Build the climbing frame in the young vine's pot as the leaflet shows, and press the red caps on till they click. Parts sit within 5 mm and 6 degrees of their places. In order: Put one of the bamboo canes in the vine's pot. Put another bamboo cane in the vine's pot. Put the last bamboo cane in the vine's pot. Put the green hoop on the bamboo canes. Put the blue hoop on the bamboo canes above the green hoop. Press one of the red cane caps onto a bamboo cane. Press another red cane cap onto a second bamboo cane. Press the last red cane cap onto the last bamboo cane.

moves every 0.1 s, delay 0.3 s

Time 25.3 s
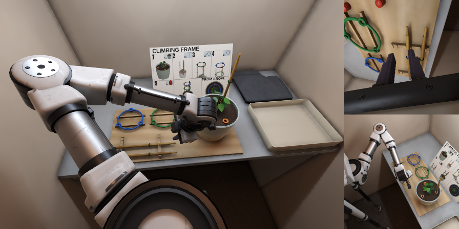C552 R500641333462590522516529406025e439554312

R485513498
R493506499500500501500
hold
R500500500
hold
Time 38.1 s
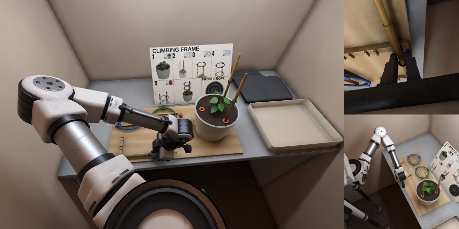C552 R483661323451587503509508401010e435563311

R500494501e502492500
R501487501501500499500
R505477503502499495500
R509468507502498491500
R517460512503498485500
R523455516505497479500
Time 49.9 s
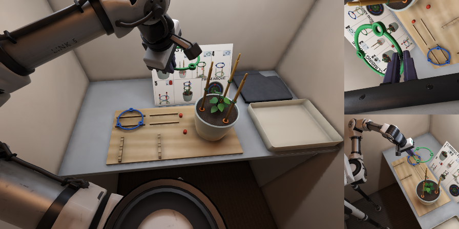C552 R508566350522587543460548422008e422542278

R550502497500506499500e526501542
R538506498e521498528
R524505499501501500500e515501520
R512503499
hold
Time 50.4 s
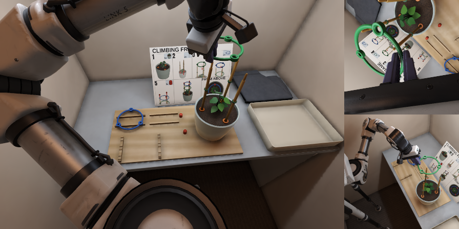C552 R533561348528588539450548428008e435541301

hold
hold
R505502499499501500500
R510505498
R512511497
R511516497
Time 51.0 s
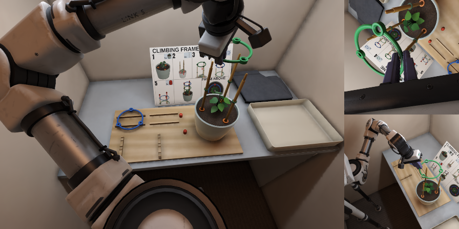C552 R537562348528587540450549429009e438542305

R507517498500500500500
R503516499
R501514500
R500513500e498503499
R500513500e498503499
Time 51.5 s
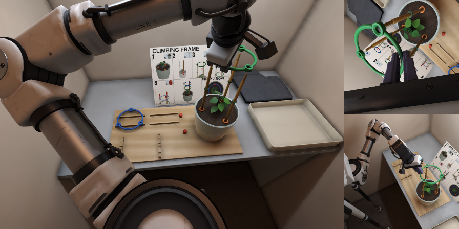C552 R542568346528588539449548429009e439542307

R499514500e499504500
R500516500e497506501
R500519500e497508501
R500523500e497509501
R500527499e497510501
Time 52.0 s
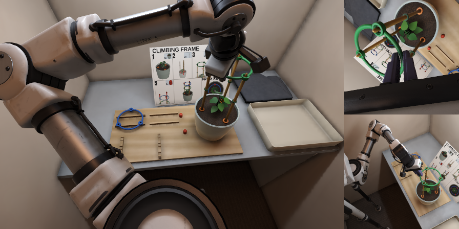C552 R542577346528588539449548429008e438546308

R500529500e497511502
R500530500e498513503
R500526500e498510502
R500520500
R500512500
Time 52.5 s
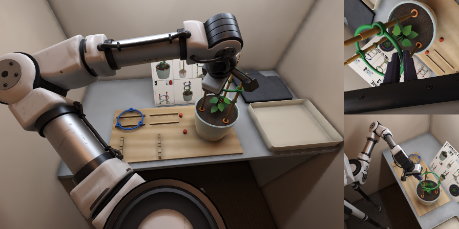C552 R542591346528588539449548429008e436551309

R500507499
hold
R500501500
hold
hold
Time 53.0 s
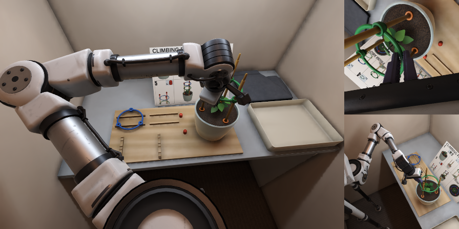C552 R542599346529588539449548429009e436554309

R500500500500500500512
hold
hold
hold
hold
hold
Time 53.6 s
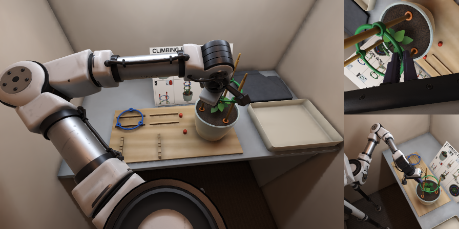C552 R542599346528588539449548429015e436554309

R498494498
R494489495
R484487493498497501500
R472490493497493502500
R459503498495488503500e480499474
R448518502493484503500e477504468
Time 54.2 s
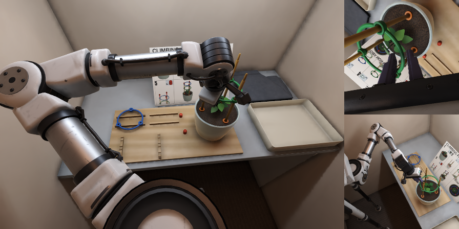C552 R540596345528588538449548428021e434553306

R444528506493482503500e477510468
R445533508493482503500e479515471
R447536509492483502500e483516474
R447537510492483502500e486513476
R448538509491483503500e489512481
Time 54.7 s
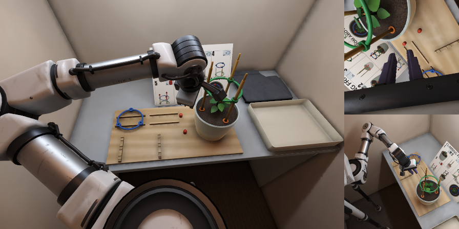C552 R518601345516592535466538414021e424555294

R448538508490483504500e493511487
R449539508489483505500e496508493
R450538508489483505500e499508499
R451538507490483504500e497511497
R452537506493485502500e496513493
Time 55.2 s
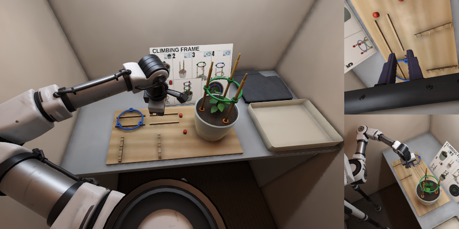C552 R487623351501598520497520402021e416564281

R457534504498488500500
R463530503502490498500
R473522502504493497500
R483513501504497498500
R493506500503499499500
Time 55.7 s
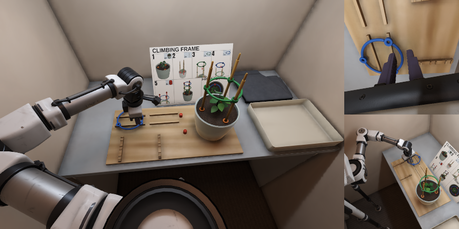C552 R462643354494600507523508403021e414572276

R498502500
hold
hold
R500503500
R500508501
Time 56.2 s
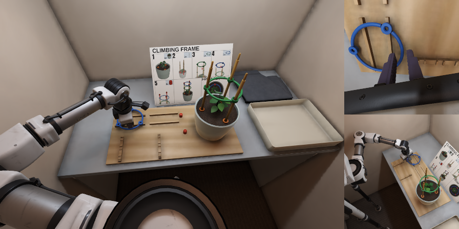C552 R455648355497599511528512405021e412576271

R500514502
R500518502
R499518502e501508503
R499517502e501506503
R500512501
R500507500
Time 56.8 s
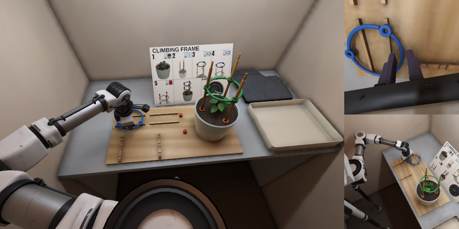C552 R455655356497599511528512405021e413579272

hold
hold
R500500500500500500480
hold
hold
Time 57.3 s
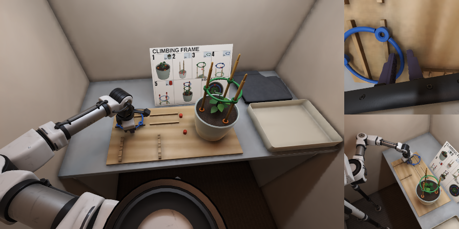C552 R455660356497599511528512405021e413582273

hold
hold
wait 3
R501494501
R502486501499500500500
R507475501498501501500
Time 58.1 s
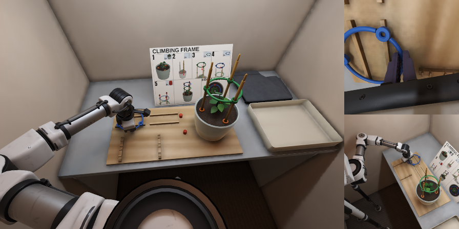C552 R455660356497599511528512405007e413582273

R513465502497503502500
R520455501498505501500e504474512
R525450499500507500500e504472508
R528446497503508498500e502475500
R530445495505509496500e501478495
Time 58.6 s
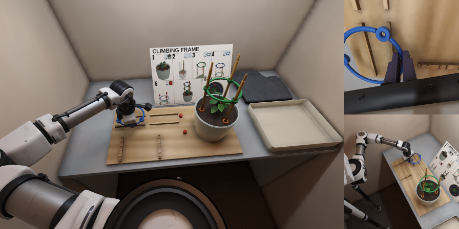C552 R459647357495600509525509404007e414573277

R530443495506509495500e501480494
R531443494506509495500e502482496
R532443494506510495500e503483499
R532443495506510495500e505483503
R534444495505510496500e507481508
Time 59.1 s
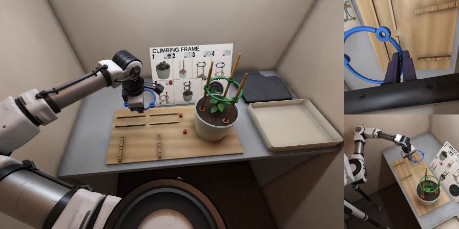C552 R475617354502599517510516402007e415561276

R536446495504510497500e510480513
R538447496503511498500e514476518
R541449496502511499500e518475523
R544453496500511500500e524472529
R548458496498512502500e529479539
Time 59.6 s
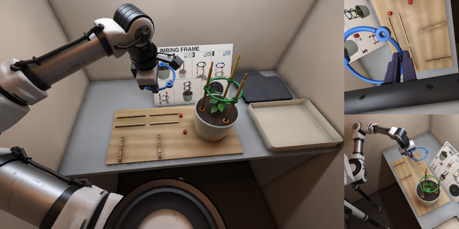C552 R493587351512596524493525403007e420549281

R551466496497512504500e536483547
R553475495496511505500e542479543
R552485494496509506500e545483541
R549493494497507507500e544492540
R537499496498505505500e535494528
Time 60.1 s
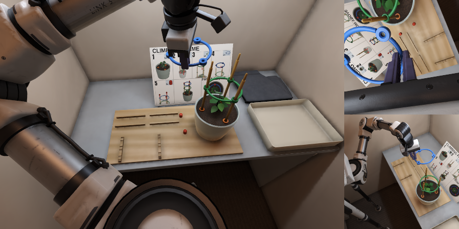C552 R516566348514597520474523406007e432540297

R524501497498503503500
R511501498499502501500
hold
R500501500500500500500
hold
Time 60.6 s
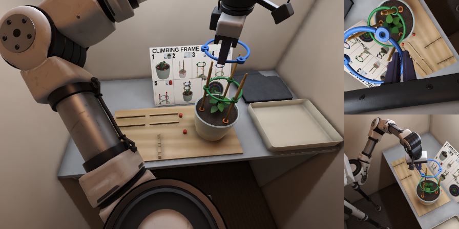C552 R538562345506599513461514409007e452533313

R501500500
R505502500
R510505499
R512511499499500500500
R511516499
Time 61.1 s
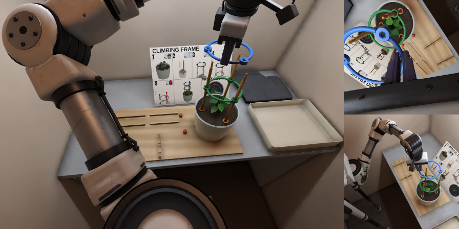C552 R539562345506599512460514409007e454533314

R507518499e502504504
R502517500e498504501
R500514500
R500513500
R500512500
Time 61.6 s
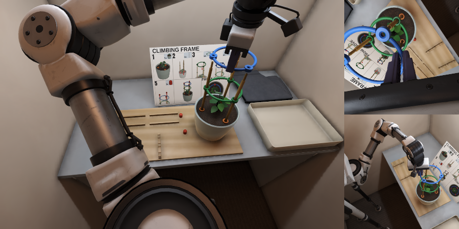C552 R544569345506599511460513409007e456535316

R500510500
R500507500
R500504500
R500502500
hold
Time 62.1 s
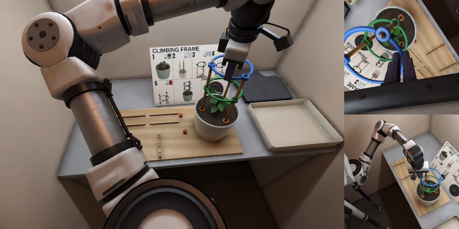C552 R544576345506599511460513409007e455538318

hold
R500500500500500500514
hold
hold
hold
hold
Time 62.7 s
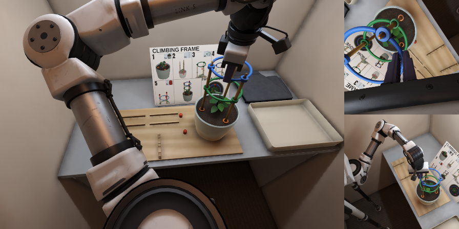C552 R544576345506599511460513409007e455538318

hold
hold
R499495499
R497488499
R490482500499498499500e494494492
R480482502498494497510e485497487
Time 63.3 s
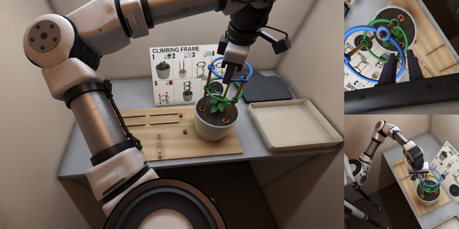C552 R544576345506599511460513409021e455538317

R467492506497489495500e472508483
R457506511496486492500e462519479
R456522516496485491500
R462535518497486492500
R473545520497488493500e474535488
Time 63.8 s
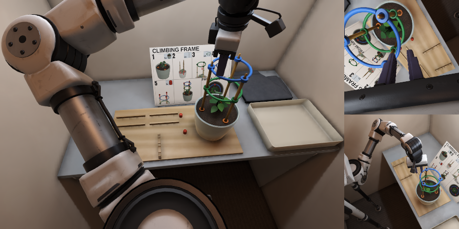C552 R533570346510599509471512405031e443540310

R482551520498490493500e480535491
R487555520499491493500e483538493
R490556520499492492500e486540494
R492556520499492491500e489541494
R494556519499492491500
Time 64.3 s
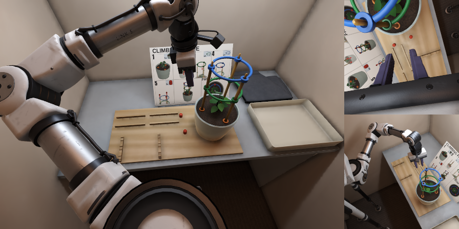C552 R517592357523597507496509400031e430560304

R494556518499492491500
R495556518499492491500e495543491
R495554518499492491500e497540490
R495551516499493491500e500538491
R496547515499495493500e502534493
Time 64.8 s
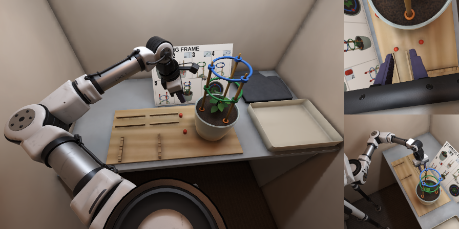C552 R514622367538592509512505401031e426584300

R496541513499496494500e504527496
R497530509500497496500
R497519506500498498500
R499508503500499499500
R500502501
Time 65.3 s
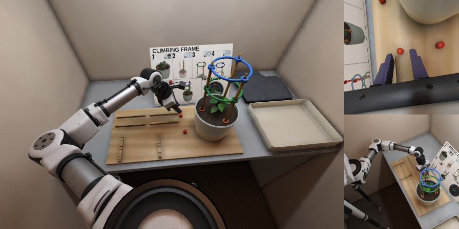C552 R511648376550586511522500403031e427600297

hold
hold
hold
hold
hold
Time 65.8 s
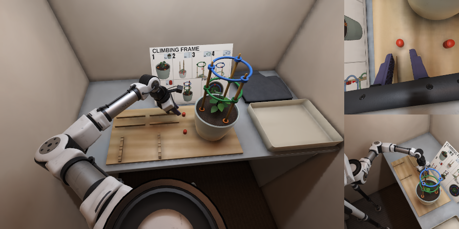C552 R511651377551585512524500403031e427602297

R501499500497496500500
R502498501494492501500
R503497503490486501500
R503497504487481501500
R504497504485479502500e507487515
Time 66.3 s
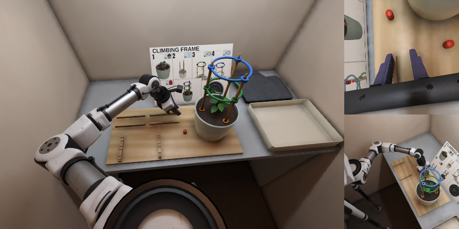C552 R511651377550586512528497404031e428601298

R504496504484478502500e508486516
R505497504483478502500e509488516
R505498504483477501500e510490516
R505498504483477501500
R505498503483478501500
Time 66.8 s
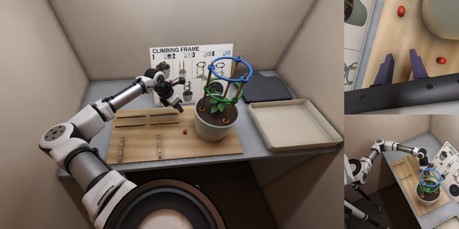C552 R513649379544589505560475424031e431595306

R505498503484478502500
R504499503484478502500
R505500503483478501500
R506500504483478500500e511496512
R506500504483478501500e509495509
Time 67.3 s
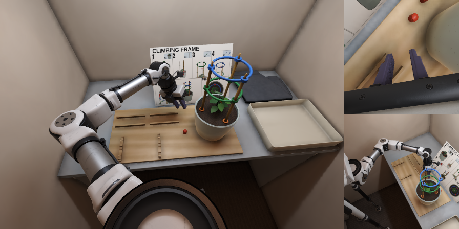C552 R516648381542591495584459466031e437592313

R506500503483478501500e510497510
R506501503483478501500
R506502503483478500500
R506502504483478500500
R507503504483479500500
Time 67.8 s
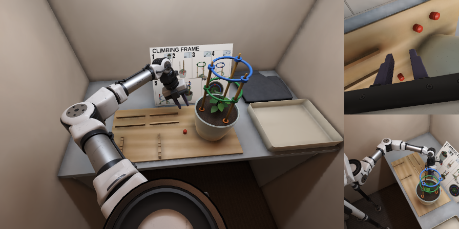C552 R519648383545588483589457517031e442590318

R507503504483479500500e508501506
R507503504483478500500
R506503505483478500500
R507505504483478500500
R507505504484479500500
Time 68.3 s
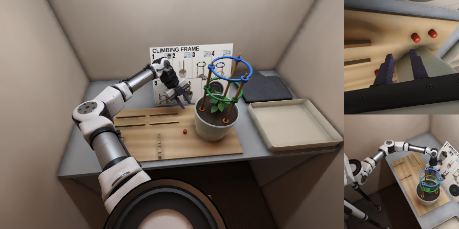C552 R523649385553581476573471562031e447592321

R507505505485480500500
R505504504488484499500e502503501
R503503503492490499500
R501501501496495500500
R501500500
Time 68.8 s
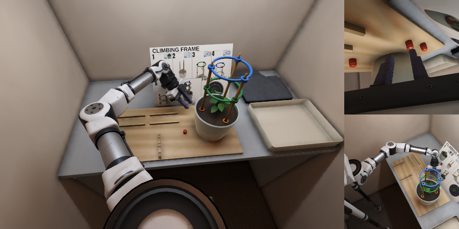C552 R526652387563573475542495591031e449596322

hold
hold
R503500501500497498500
R506501502499494496500
R508501502499493495500
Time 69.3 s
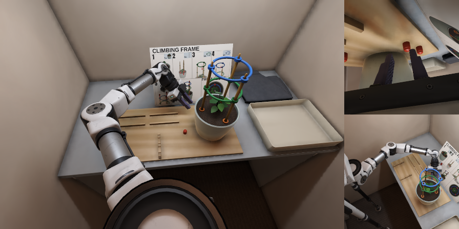C552 R527652388565572475536500593031e449596322

R508501502499494496500
R505501501499496497500
hold
hold
R500500500
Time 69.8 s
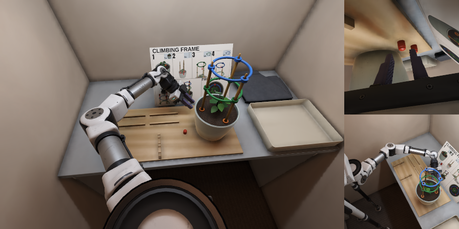C552 R530652388572566481526499596031e448600320

R501501500
R503503499
R506506498
R510509497
R513512497
R514513497
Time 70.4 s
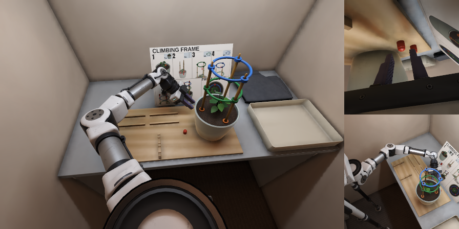C552 R532654388573566481526499597031e448601320

R512511497
R508508497
R505505498
hold
hold
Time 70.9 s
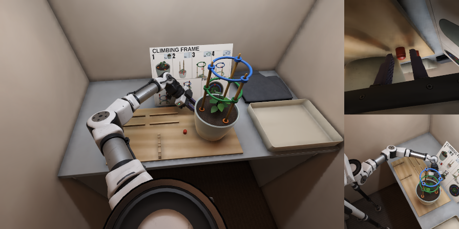C552 R537659387573566481526500597031e451604320

R500500500500500501470
hold
hold
hold
hold
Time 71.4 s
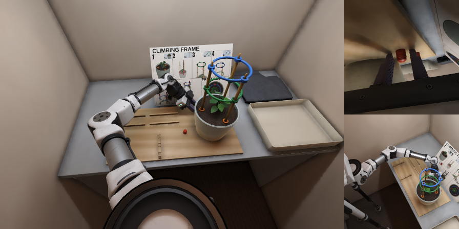C552 R538660386572567481526500597027e451604321

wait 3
R500493501e498493501
R500486502e497490501
R498476504501499500500e495487501
R497466506501498500500e493481501
R496456508501497500500
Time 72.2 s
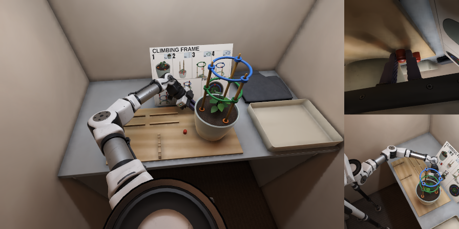C552 R538658386572567481526500597017e451602321

R497450508501495499500
R498444506501494499500e487472495
R501440503502493499500e486467494
R503436500502492499500e487465494
R504436497501492499500e488467492
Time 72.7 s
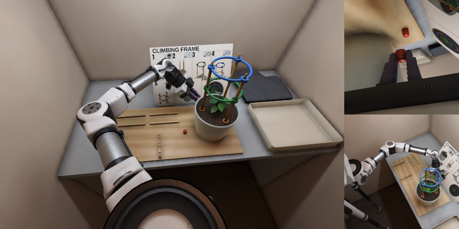C552 R537637390573567487520498598017e446590321

R505435496501492499500e490466491
R506435495501492499500e493464492
R507436494500492499500e497462493
R509436493499493499500
R513439489498494500500
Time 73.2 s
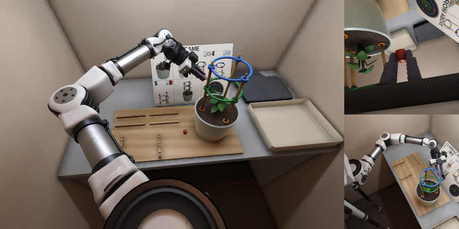C552 R539605389575566498506495600017e441574318

R518444485498495501500e507463495
R524455478498497501500e508466495
R527466474498499500500e508473496
R524479477498499499500e506483498
R517490484e503496501
